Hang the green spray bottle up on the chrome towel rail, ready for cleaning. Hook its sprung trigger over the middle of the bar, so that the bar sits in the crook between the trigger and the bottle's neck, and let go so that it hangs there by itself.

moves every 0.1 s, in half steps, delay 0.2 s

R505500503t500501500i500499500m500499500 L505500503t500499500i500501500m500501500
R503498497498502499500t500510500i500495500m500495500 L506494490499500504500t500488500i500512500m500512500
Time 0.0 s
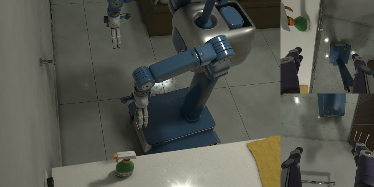C555 R500809547500600500534500406126t500425646i512574647m488574647e579732577 L533805437500600500466500594126t500575645i512426647m488426647e611733471

R500502492497506497500t500505500 L505494478498502509500i500512500m500512500
R496504486494512493500t500504500i500496500m500496500 L504494460496502516500t500490500i500511500m500511500
R493508481491516490500t500502500i500496500m500496500 L502492444494504522500t500493500i500511500m500511500
R490510478489520489500i500496500m500496500 L500488430491506527500t500494500i500511500m500511500
R489512476488524487500t500502500 L499486419490506532500t500494500i500511500m500511500
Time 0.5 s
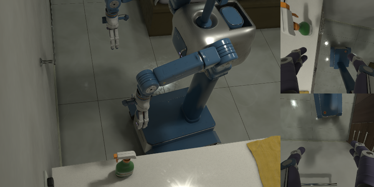C555 R498810544505600495526494404118t500432646i512567647m488567647e574732578 L532804429489599498468499595103t500561646i512441647m488441647e617735466

R489512474488526487500t500508501i500494501m500494501 L503488417490506534500t500494500i500504500m500504500
R487514473486528485500t500501500i500501500m500501500 L503492417490506534500t500493500i500504500m500504500
R486514471486528485500t500512502i500490502m500490502 L503496418490506532500t500492500i500504500m500504500
R485514473486526485500t500498499i500501499m500501499 L505504424489506530500t500499500
R488512476486524487500t500508501i500493501m500493501 L504514439492504525500t500487499i500513499m500513499
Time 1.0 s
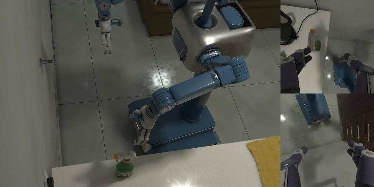C555 R494814537515597482502482402108t500438647i512563648m488563648e564735579 L530801408461592492475498597084t500552646i512451647m488451647e627741454

R490512478489524489500t500493498i500505498m500505498 L506526453493504520500t500498500i500501500m500501500
R492508479489520490500 L508530469495502514500t500498500i500501500m500501500
R495508483492516492500 L511528487t500503500i500495500m500495500
R497506488492512494500 L510520499498500501500
R498504494495510495500i500501500m500501500
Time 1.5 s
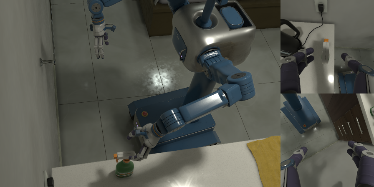C555 R490817530521593469478473406109t500437646i512562647m488562647e555739581 L528807394444582489479499598072t500546646i512457647m488457647e635752443

R501500498
R504498499498502499500
hold
hold
hold
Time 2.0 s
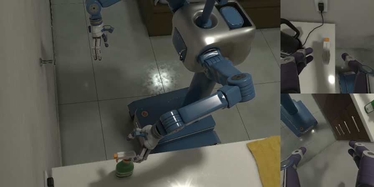C555 R489818528522591464471471409112t500435645i512564646m488564646e553740581 L528809394444582488480500598076t500547646i512454647m488454647e636753442

hold
R507498502
R509496502 L514498505
R509496502
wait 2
L511500503
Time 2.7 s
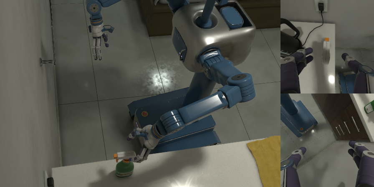C555 R489818528522591464471471409112t500435645i512564646m488564646e553740581 L528808394444582488480500598076t500547646i512454647m488454647e636753442

L511502503t500494500i500506500m500506500
L511512501501500504500t500488500i500512500m500512500
L509524502500500506500i500512500m500512500
L509534502500498508500t500489500i500512500m500512500
L511538501500498508500t500488500i500512500m500512500
L513534503500500506500t500487500i500512500m500512500
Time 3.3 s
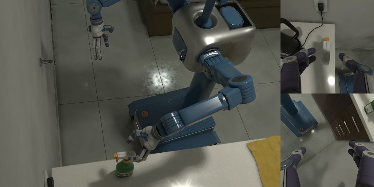C555 R489818528522591464471471409112t500435645i512564646m488564646e553740581 L528811394442581488480500598057t500538646i512464647m488464647e637755441

L514528505499500504500t500487500i500512500m500512500
L514520507499500504500t500488500i500512500m500512500
L515514509t500493498i500505499m500505499
Lt500486494i500510496m500510496
Lt500478489i500517493m500517493
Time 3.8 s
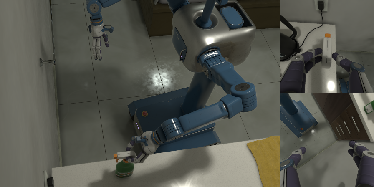C555 R489818528522591464471471409112t500435645i512564646m488564646e553740581 L527819393437577488480499598022t500520646i512480647m488480647e641762437

Lt500477488i500518492m500518492
L516502506t500477489i500519493m500519493
hold
Lm500519493
hold
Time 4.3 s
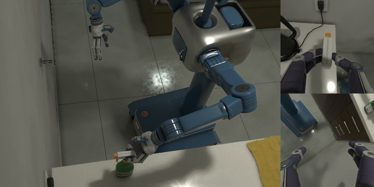C555 R489818528522591464471471409112t500435645i512564646m488564646e553740581 L527820393437577487480499598018t500517645i512482646m488482646e641762436

L514500507
R503500495498504499500 L514488507
R499504490495510495500 L513472509500498500500
R494508485492516492500 L501454520501492502500
R491510482489522489500 L485446537502486499500
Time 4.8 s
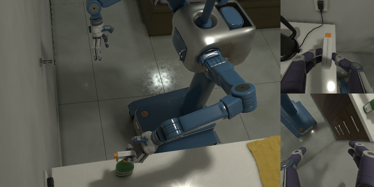C555 R489819527522590463469470410112t500435645i512564646m488564646e553740581 L527819393437577488480499598018t500517645i512482646m488482646e641762437

R488512478486526485500 L464454559502480499500
R485514475486528485500 L448472576502474499500
R484516471485530483500 L439486580504468501500
R486516471483530484500 L437496581504468501500
R488514470484530486500 L437500581504468501500
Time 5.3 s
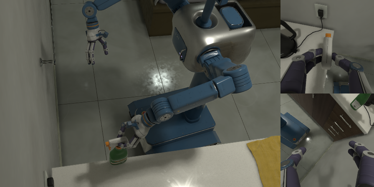C555 R484823519523582447443467425112t500435645i512564646m488564646e546745582 L513809407442578476459498591018t500517645i512482646m488482646e626743452

R488514472484530486500 L434500580502470501500
R488514472485530483500 L434498580502470501500
R488514472485528483500 L434498580505470503500
R488516470484530486500 L432500580505468503500
R488516470484530486500 L432500578504470501500
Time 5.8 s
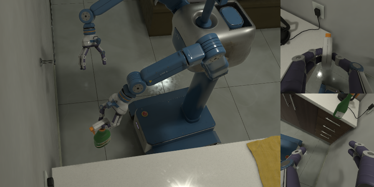C555 R479827510517570430420469449112t500435645i512564646m488564646e541750581 L494811428451579462434495575018t500517645i512482646m488482646e598735479

R490514470485528483500 L434498580504470501500
R489514468485530483500 L436498579504470501500
R489514466484530486500 L441498574502474501500
R488516464484530486500 L449498565502476501500
R489520459486530485500 L459498556502480501500
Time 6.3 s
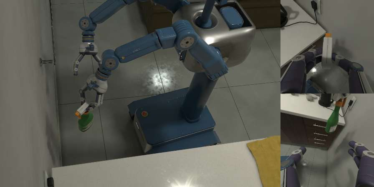C555 R473832500505557418405477479112t500435645i512564646m488564646e539754577 L474812448464580452415494553018t500517645i512482646m488482646e576746500

R490520455486528485500 L471500545502484501500
R491520451486526485500 L486504533502488499500i500520492m500520492
R493522450486524487500 L498506525501492498500
R494524448489520490500 L506502515
R497522451492514494500 L514504507
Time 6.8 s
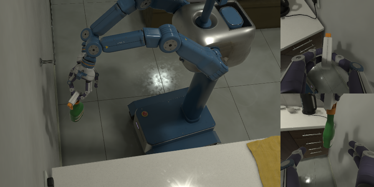C555 R468838489492548413401490504112t500435645i512564646m488564646e538760571 L465814458472582449409494540018t500517645i512482646m488482646e567757503

R500516463495508495500
R506510476 L518506504
R508502490
L518506506
R511496503
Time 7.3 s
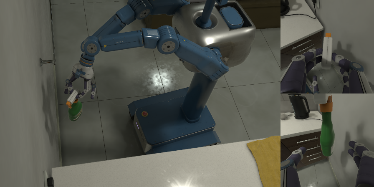C555 R465843477486544411401495514112t500435645i512564646m488564646e537770564 L464813459472581449408493539018t500517645i512482646m488482646e565759503

hold
hold
hold
hold
L522508505
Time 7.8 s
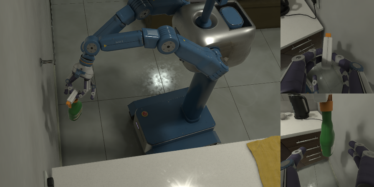C555 R465843478486544411401495514112t500435645i512564646m488564646e537770564 L464813459472581449408493539018t500517645i512482646m488482646e565759503

hold
hold
hold
hold
R510504489498502501500t500513500i500488500m500488500
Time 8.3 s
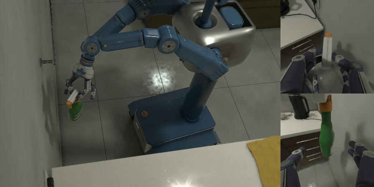C555 R465843478486544411401495514112t500435645i512564646m488564646e537770564 L464813459472581449408493539018t500517645i512482646m488482646e565759504

R508510475
R509518463498502501500i500488500m500488500
R508522459498504501500t500505500i500488500m500488500 Lt500478490i500520491
R506518461t500503500i500488500m500488500
R508514469t500504500i500488500m500488500
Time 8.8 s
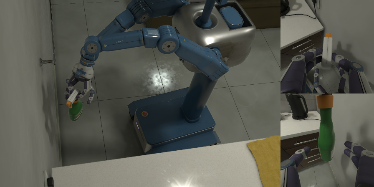C555 R464847471484544411401495516087t500447645i512551647m488551647e536775561 L464813459472581449408493539018t500517645i512482646m488482646e565759504

R511510479t500507500i500488500m500488500 L520508505
R513506486t500509500i500488500m500488500
Rt500510500i500489500m500489500
Rt500509500i500495500m500495500
Rt500512500i500501500m500496500
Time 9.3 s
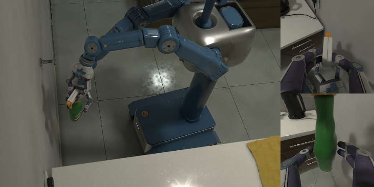C555 R462851463483543412402495517057t500458646i512532647m488532647e535785558 L464813459472581449408493539018t500518645i512483646m488482646e565758504

Rt500501500i500499500m500499500
Rt500505499i500491499m500493499
Rt500512497i500484497m500487497
Rt500519496i500483496m500485496
Rt500519496
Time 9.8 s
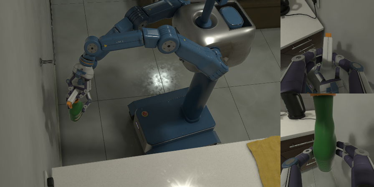C555 R462851463482543412402495517048t500463646i512529647m488528647e535785558 L464813459472581449408493539018t500518645i512483646m488482646e565758504

Rt500521495i500483495m500485496
hold
hold
hold
R518494506
R518492506
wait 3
L516508504t500488496i500510497m500510497
L518508504t500501500i500501500m500501500
Lt500502500i500498500m500498500
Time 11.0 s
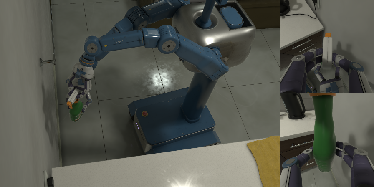C555 R462851463482543412402495517046t500464645i512528647m488526646e535785558 L464813459472581449408493539018t500518645i512483646m488483646e565758504

R517494508 L518504506t500503500i500496500m500496500
R516504512 L519492507t500509500i500489500m500489500
R514512521498502501500 L523478508t500522500i500477500m500477500
R507512544496508501500 L531458508t500521500i500479500m500479500
R503506565496512501500 L542444503i500486500
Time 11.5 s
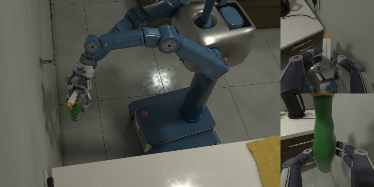C555 R462853464482543412402495517046t500464645i512528647m488527646e534785558 L464810459472581449408493539034t500526646i512475647m488475647e566758504

R498500585496516501500 L559442487500500500500
R495496599494518502500 L575458472m500498500
R494492601495520503500 L574476468
R491492600497520503500 L559482472500500500500
R487492599496520501500 L542486479
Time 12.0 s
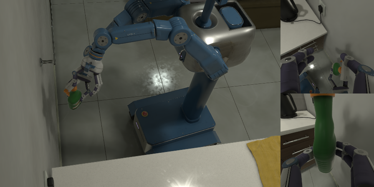C555 R458855487466539414406494534046t500464645i512528647m488527646e534774565 L478796454472581449408493539069t500544646i512457647m488457647e578744504

R484494604496522501500 L531492485
R484492604496522501500 L519494495
R484492604496520501500
R483492602497520503500
R481492600497520503500
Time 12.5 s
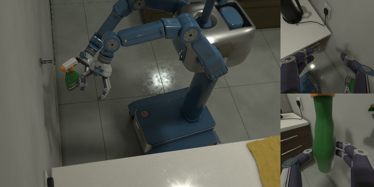C555 R452854512451536421414494551046t500464645i512528647m488527646e531766575 L483795450472581449408492539070t500544646i512457647m488457647e583739503

R482492602494522502500
R481490600495522503500
R480490603497522503500
R480492603497522503500
R478492603497522503500
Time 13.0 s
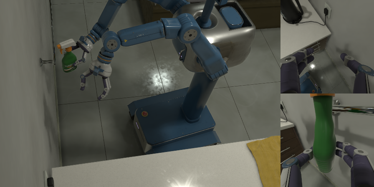C555 R445853543434532432427494568046t500464645i512528647m488526646e525762599 L483795450472581449408493539070t500544646i512457647m488457647e583740503

R476490604496522501500
R475490602496522501500
R475492602497522503500 L507498502
R478490597497520503500
R478490591497520503500
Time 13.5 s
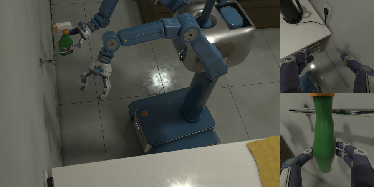C555 R437852570421529446442496582046t500464645i512528647m488527646e524764623 L483795450472581449408493539070t500544646i512457647m488457647e583740503

R483492577499518502500
R488492563498514501500
R490492548498510501500
R495492535501508502500
R499494521
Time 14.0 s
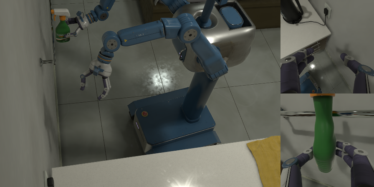C555 R431851589414526456454498589046t500464645i512528647m488527646e526768638 L483795450472581449408493539070t500544646i512457647m488457647e583740503

R504494509
hold
hold
hold
hold
R506492507 L507496502
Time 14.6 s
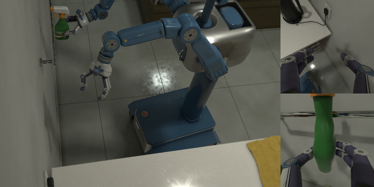C555 R430851591413526458456497590046t500464645i512528647m488527646e526768639 L483795450472581449408493539070t500544646i512457647m488457647e583740503

hold
L507496502
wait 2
R495494503500502500500
R482496501501504502500
R475500498501506502500
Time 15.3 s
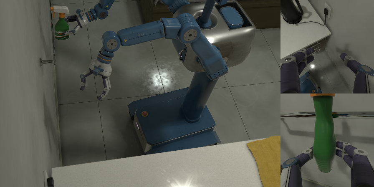C555 R430851591413526458456497590046t500464645i512528647m488527646e527768639 L483794450472581449408493539070t500544646i512457647m488457647e583740503

R475504498501506502500
R484510500501504502500
R492518502
R497520505
R501518504
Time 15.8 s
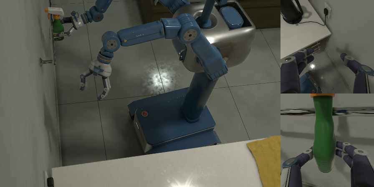C555 R422854590411525462459497591046t500464645i512528647m488527646e522770631 L483795450472581449408493539070t500544646i512457647m488457647e583740503

R503516503
R505514503
R503510503
R503508503
R503506503
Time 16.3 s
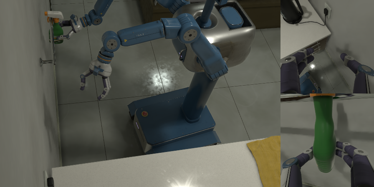C555 R421860590411525462460497591046t500464645i512528647m488527646e519775627 L483794450472581449408493539070t500544646i512457647m488457647e583740503

R505502503
R505500505
hold
hold
hold
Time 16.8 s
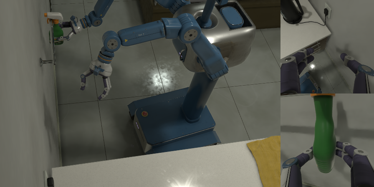C555 R421862590411525462460497591046t500464645i512528647m488527646e518777626 L484794450472581449408492539070t500544646i512457647m488457647e583740503

R503496503t500515497i500487497m500489498
Rt500505499i500495499m500496499
Rt500499500i500501500m500501500
R501496504t500497500i500503500m500503500
R514498507t500496500i500506500m500506500
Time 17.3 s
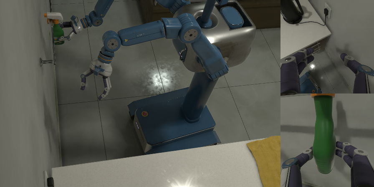C555 R422862590411525462460497591048t500463645i512528647m488527646e519777626 L484794450472581449408493539070t500544646i512457647m488457647e583740503

R533496514t500484500i500520500m500522500
R556492522t500481500i500523500m500525500
R572488529t500489500m500519500
R576486529
R572488529
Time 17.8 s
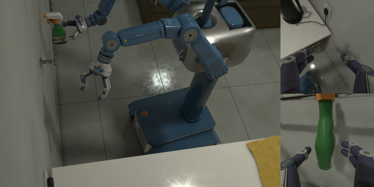C555 R430861592411525462460497591085t500446646i512548647m488548647e521775632 L483794450472581449408493539070t500544646i512457647m488457647e583740503

R558492524
R542494520
R524494514
hold
R506498507
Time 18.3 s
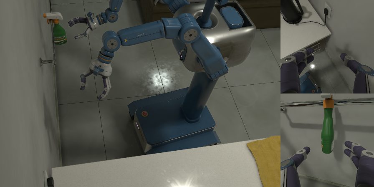C555 R444859597411525462460497591091t500446645i512553647m488553647e529774651 L484794450472581449408493539070t500544646i512457647m488457647e583740503

hold
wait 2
R504498507
R502500508502502499500
hold
hold
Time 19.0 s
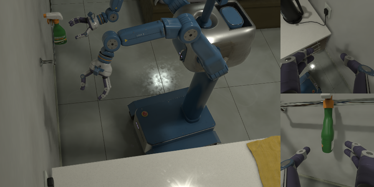C555 R445859597411525462460497591091t500446645i512553647m488553647e530774651 L484794450472581449408493539070t500544646i512457647m488457647e583740503

hold
hold
hold
hold
hold
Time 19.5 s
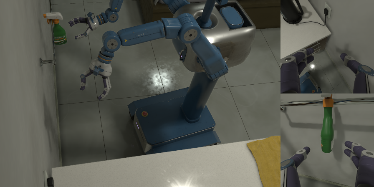C555 R444859597411525462460496592091t500446645i512553647m488553647e530774651 L484794450472581449408493539070t500544646i512457647m488457647e583740503

hold
hold
hold
hold
hold
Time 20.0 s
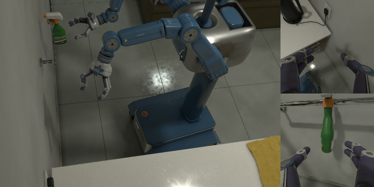C555 R444859597411525462460496592091t500446645i512553647m488553647e530774651 L483794450472581449408493539070t500544646i512457647m488457647e583740503

done
